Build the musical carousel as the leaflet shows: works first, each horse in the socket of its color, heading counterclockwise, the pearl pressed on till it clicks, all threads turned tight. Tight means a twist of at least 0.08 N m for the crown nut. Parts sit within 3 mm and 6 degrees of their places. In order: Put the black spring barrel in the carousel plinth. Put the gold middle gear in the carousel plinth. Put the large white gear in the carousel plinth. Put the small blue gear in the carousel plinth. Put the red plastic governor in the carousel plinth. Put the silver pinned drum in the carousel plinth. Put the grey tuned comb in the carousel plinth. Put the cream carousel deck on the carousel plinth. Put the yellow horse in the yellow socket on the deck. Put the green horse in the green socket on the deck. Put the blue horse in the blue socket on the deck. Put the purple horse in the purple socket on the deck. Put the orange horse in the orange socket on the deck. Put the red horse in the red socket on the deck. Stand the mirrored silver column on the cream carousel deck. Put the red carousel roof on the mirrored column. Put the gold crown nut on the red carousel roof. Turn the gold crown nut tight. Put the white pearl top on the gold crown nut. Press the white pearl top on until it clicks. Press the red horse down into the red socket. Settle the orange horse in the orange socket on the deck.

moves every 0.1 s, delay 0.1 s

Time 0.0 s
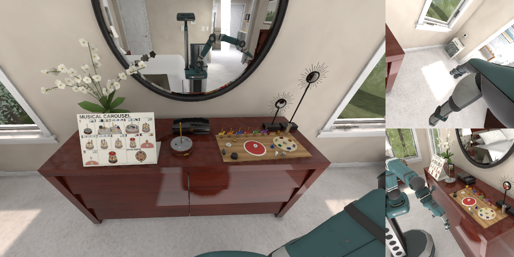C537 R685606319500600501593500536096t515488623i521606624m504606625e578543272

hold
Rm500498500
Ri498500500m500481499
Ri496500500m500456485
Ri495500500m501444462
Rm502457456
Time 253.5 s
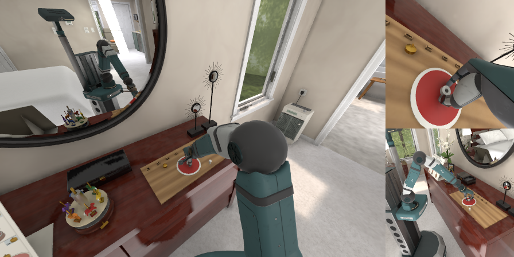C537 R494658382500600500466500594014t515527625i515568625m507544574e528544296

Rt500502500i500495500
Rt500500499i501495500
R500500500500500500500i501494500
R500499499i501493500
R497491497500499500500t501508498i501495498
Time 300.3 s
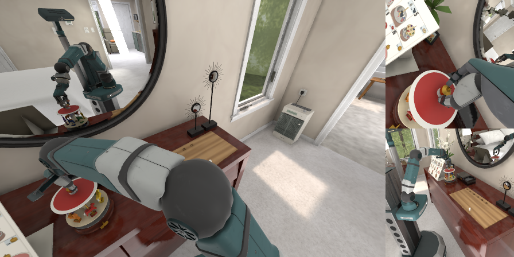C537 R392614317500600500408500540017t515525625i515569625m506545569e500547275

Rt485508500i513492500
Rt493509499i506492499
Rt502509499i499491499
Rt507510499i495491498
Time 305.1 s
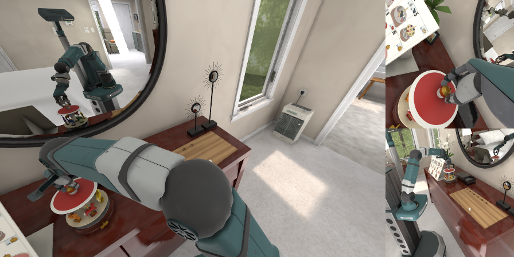C537 R392614317500600500408500540004t502533624i527559625m506545569e500547275

Rt511505499i493496498
Rt511506498i493495498
Rt510507498i494494498
Rt508508498
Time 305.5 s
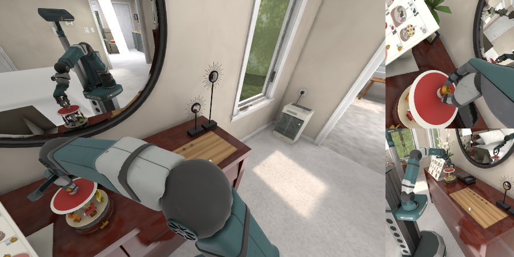C537 R392614317500600500408500540010t511529625i519564626m506545569e500547275

Rt504500500i498500500
Rt502497500i499503500
Rt501495500i499504500
Rt497497499i502503499
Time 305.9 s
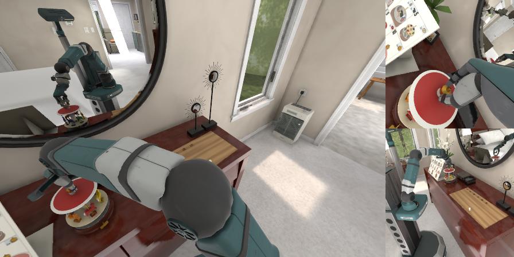C537 R392614317500600500408500540013t515528625i515566626m506545569e500547275

Rt490500499i509500499
Rt485505500i514496500
Rt485508500i514493500
Rt492508500i508492500
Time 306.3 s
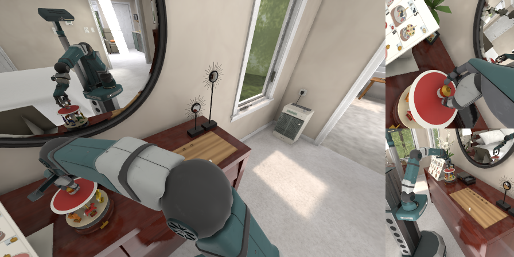C537 R392614317500600500408500540014t504527625i526566625m506545569e500547275

Rt500509500i501491499
Rt506509499i495491498
Rt507508499i494492498
Rt507504500i495495499
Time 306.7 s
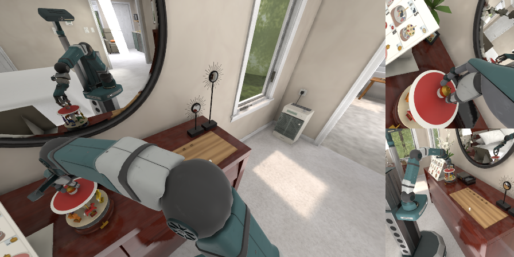C537 R392614317500600500408500540001t500535625i530558625m506545569e500547275

R500500500t507504500i496496499
Rt508503499i495496498
Rt509504499i494496498
Rt511504499i494496498
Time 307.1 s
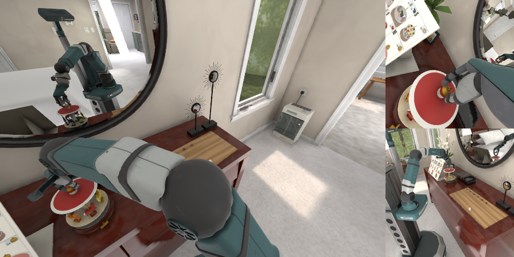C537 R392614317500600500408500540005t503533624i526560625m506545569e500547275

Rt511505498i493496498
Rt511506498i494494498
R501500500t510507498i495493498
hold
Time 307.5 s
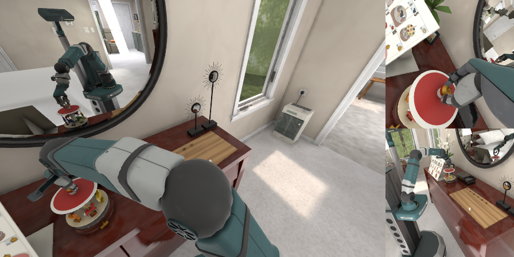C537 R392614317500600500408500540011t512529625i517564626m506545569e500547275

Rt503498500i498502500
Rt501495500i499504500
Rt499496499i501504499
Rt493498499i507502499
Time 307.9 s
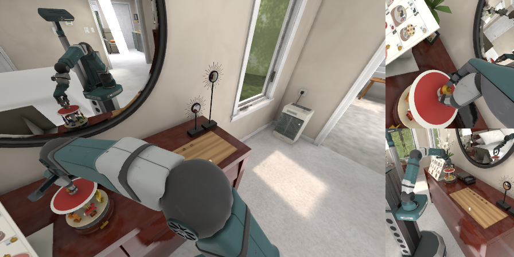C537 R392614317500600500408500540015t516526625i515568626m506545569e500547275

Rt486503500i512497500
R500500500t484507500i515493500
Rt488509500i510492500
Rt497509500i504492499
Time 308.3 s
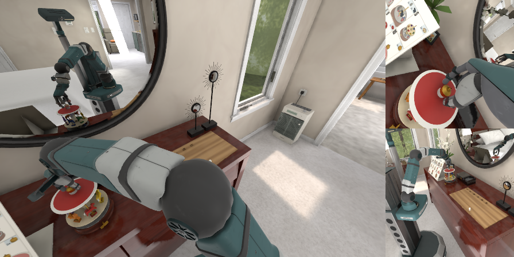C537 R392614317500600500408500540011t501529624i529564625m506545569e500547275

Rt504509500i497492499
Rt507509499i494491498
Rt507505500i495494499
Rt507504500i496495499
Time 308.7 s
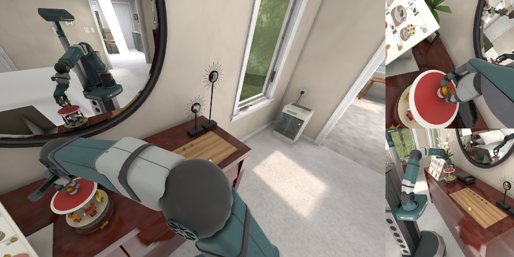C537 R392614317500600500408500540001t500536624i528558625m506545569e500547275

Rt509503499i496496498
Rt510503499i495496498
Rt510503498i493496497
Rt511504499i493496498
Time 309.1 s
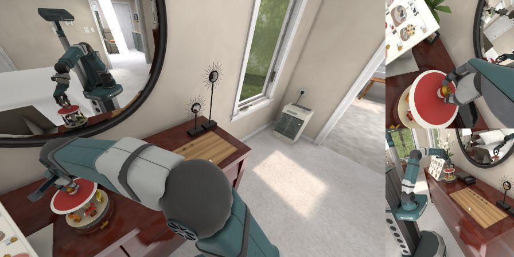C537 R392614317500600500408500540006t504532624i525561626m506545569e500547275

Rt511506498i493495498
Rt510507498i495494498
Rt508508498
Rt504499500i498501500
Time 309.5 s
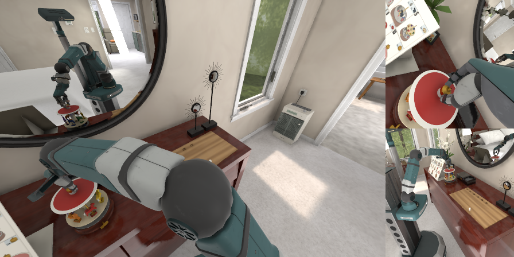C537 R392614317500600500408500540011t513529625i517565626m506545569e500547275

Rt502496500i498504500
Rt501495500
Rt495497500i503502500
Rt488501500i510499500
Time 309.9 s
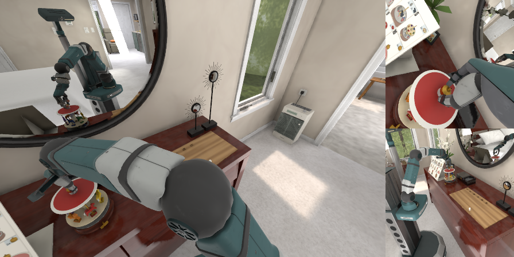C537 R392614317500600500408500540016t516525625i515568626m506545569e500547275

Rt484506500i515495500
Rt486508499i514492499
Rt494509499i507492499
Rt502509500i499492499
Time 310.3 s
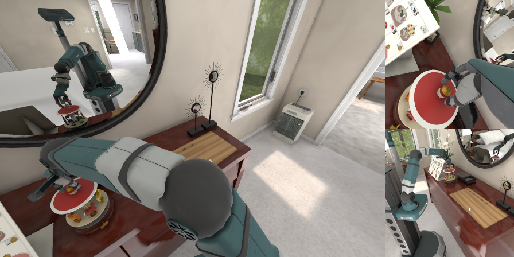C537 R392614317500600500408500540008t499530624i531563625m506545569e500547275

Rt507509500i495491499
Rt508506500i495493499
Rt507504500i496495499
Rt507504499i495496498
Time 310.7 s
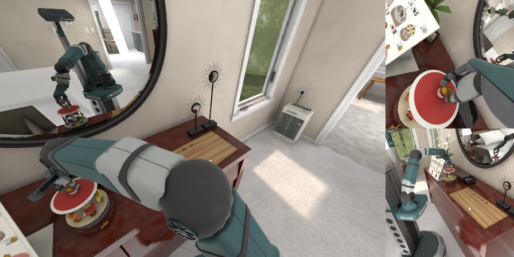C537 R392614317500600500408500540001t501535625i529558626m506545569e500547275

Rt508503499i494496498
Rt510504499i494497498
Rt510504498i493496497
Rt511505498i493495497
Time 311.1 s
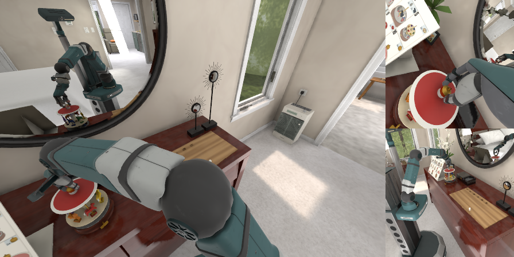C537 R392614317500600500408500540007t505531625i524562626m506545569e500547275

Rt510506498i494494498
Rt509507498
Rt505500500i498500500
Rt503497500i499502500
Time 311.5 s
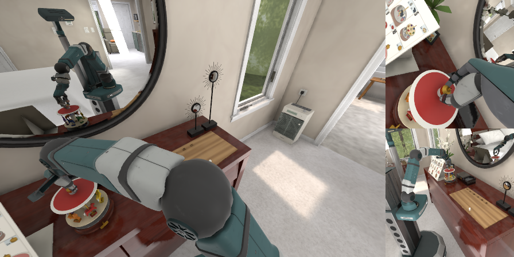C537 R392614317500600500408500540011t514529624i516565626m506545569e500547275

Rt502495500i499504500
Rt498496500i501503500
Rt491499500i507501500
Rt485504500i513496500
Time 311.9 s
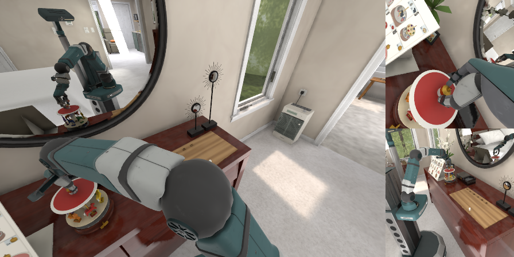C537 R392614317500600500408500540017t515525625i516569626m506545569e500547275

Rt484508500i515493500
Rt490509499i509492499
Rt499509500i502492499
Rt505509499i496491498
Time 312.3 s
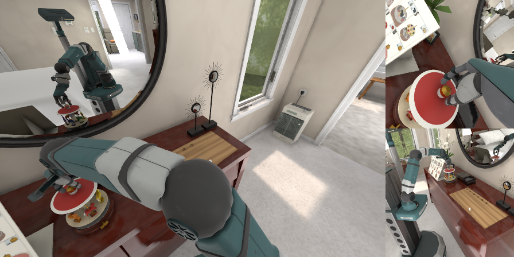C537 R392614317500600500408500540006t498532624i531561625m506545569e500547275

Rt507508499i494491498
Rt507505500i495495499
Rt508504500
Rt508503499i495496498
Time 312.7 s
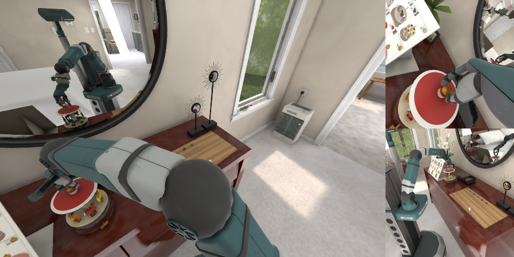C537 R392614317500600500408500540002t501535624i528558625m506545569e500547275

Rt510504499i495496498
Rt510504498i493496497
Rt511505498i493495497
Rt510506498i493494498
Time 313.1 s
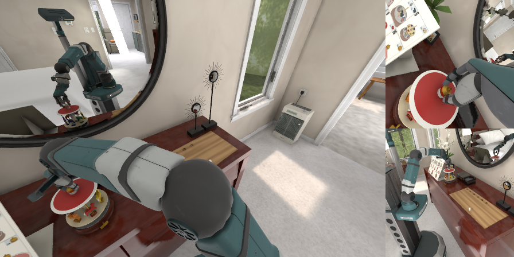C537 R392614317500600500408500540008t507530624i522563625m506545569e500547275

Rt509507498i495493498
Rt508508498
Rt503499500i498501500
Rt502496500i499504500
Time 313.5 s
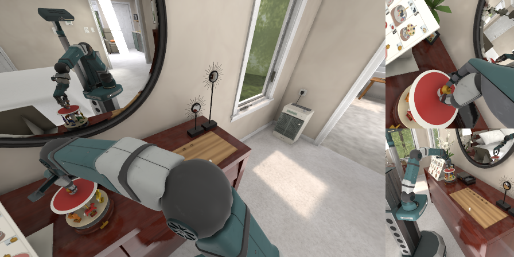C537 R392614317500600500408500540011t514529624i515565625m506545569e500547275

R501500500t501496500i500504500
Rt494497500i505502500
Rt488501500i512498500
Rt484506500i515494500
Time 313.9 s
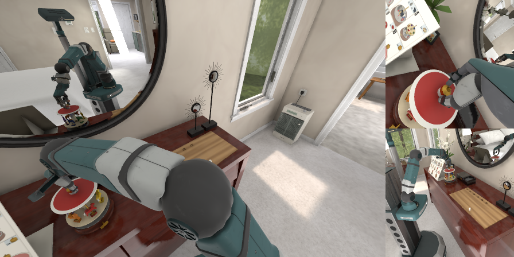C537 R392614317500600500408500540017t513525625i517569626m506545569e500547275

Rt488509499i512492499
Rt495509499i505492499
Rt502509500i498492499
Rt506509500i494491499
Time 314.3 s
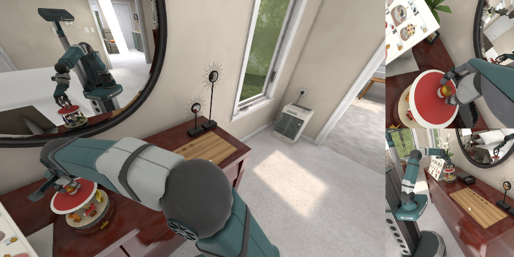C537 R392614317500600500408500540004t499533624i531560625m506545569e500547275

Rt507505500i495494499
R500500500t507504499
Rt508503500i496496498
Rt509503499i495496497
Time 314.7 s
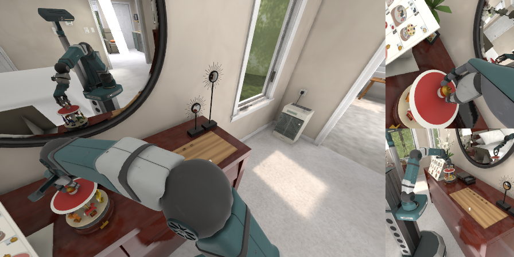C537 R392614317500600500408500540002t501535624i528558626m506545569e500547275

Rt510503499i493497498
Rt512503499i493497498
Rt513504499i493496498
Rt513505499i493495498
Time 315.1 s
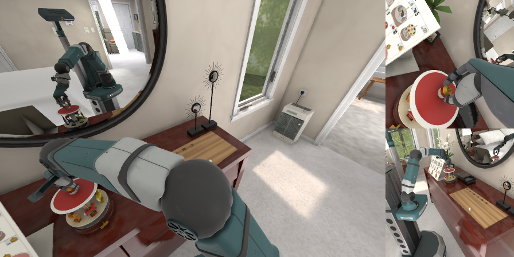C537 R392614317500600500408500539008t505531624i522563625m506545569e500547275

Rt510507498
Rt505507498i498493498
Rt503502499i500498499
Rt502497500i499503500
Rt502495500i499505500
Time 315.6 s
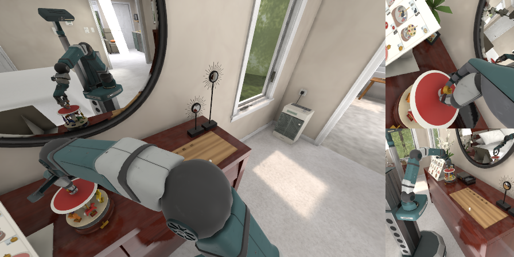C537 R392614317500600500408500539011t515528624i516565625m506545569e500547275

hold
Rt499497500
Ri500501500
Ri501500500
Rt501500500i500499500m500500501
Rt500501500i500499500m500500502
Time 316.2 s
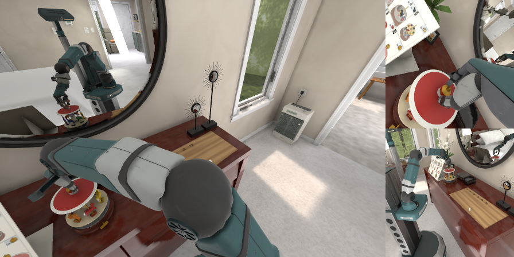C537 R392614317500600500408500540018t516524624i515569625m506544570e500547275

Ri499500500
Rt499498500i500502500m500500502
Rm500500502
R500499500500499500500t500498500m500500502
R500493500501498499500m500500502
R500485499503496499500
R500483498507490498500m500499501
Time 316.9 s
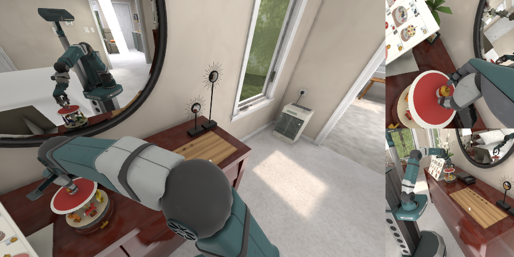C537 R392613317500600501408500538020t515522624i515571625m506544573e500547275

R500484498511485497500
R500488499510486497500
R500491499507490498500
R500495499504494499500
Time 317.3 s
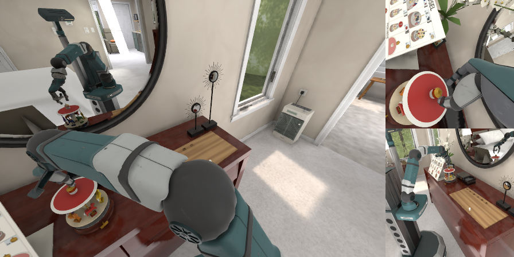C537 R392606318503599514402500521020t515523624i515571625m506543574e501546274

hold
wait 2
Rt500497501i500504501m500500504
Rt500487502i501515502m499503519
Rt500475501i504525501m498524542
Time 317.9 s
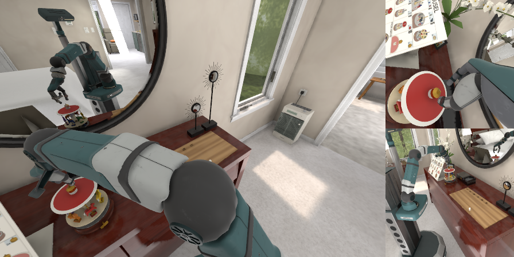C537 R392605317503598517401500516021t515522624i515572626m506543575e501546274

Rt500472499i507528498m497552546
Rt500477497i506520497m501554531
Ri505511497m502538511
Ri503504499m502520500
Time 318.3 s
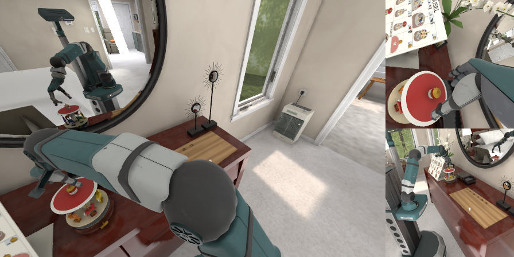C537 R392605317503598517401500516086t515493625i521602625m504586625e501546274

hold
hold
hold
hold
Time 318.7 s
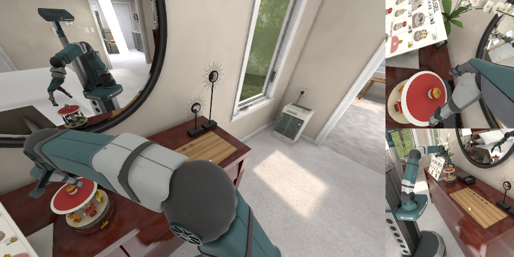C537 R392605317503598517401500516096t515488623i524606624m506606625e501546274

Rt500508501i500496501m500495500
Rt500516501i500488501m500488500
Rt500515501i500487501m500488500
Rt500513500i500488500m500488500
Rt500513500i500489500m500488500
Rt500514500i500489500m500488500
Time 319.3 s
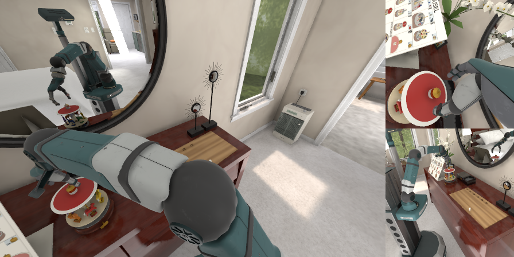C537 R392605317503598517401500516076t515503624i524593626m506594625e501546274

Rt500514500i500489500m501488500
Rt500510500i500489500m501488500
Rt500502500i500490500m500490500
Rt500502500i500494500m500495500
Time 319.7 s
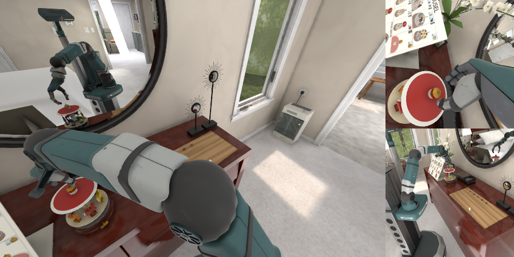C537 R392605317503598517401500516044t515520624i524578626m507578625e501546274

Rt500499500i500499500m500499500
Rt500505499i500498499m500498499
Rt500500499i500498500m500499500
Rt500504500i500496500m500497500
Rt500500501i499500500m500500501
Rt500505500i500498500m500498500
Rt500499500i500501500m500501500
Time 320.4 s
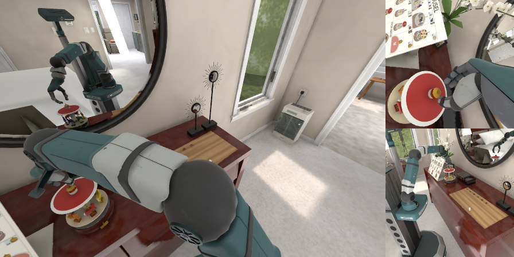C537 R392605317503598517401500516033t515523624i524570625m507571625e501546274

hold
Rm500501500
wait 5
R500501500
R500506499
R501513498
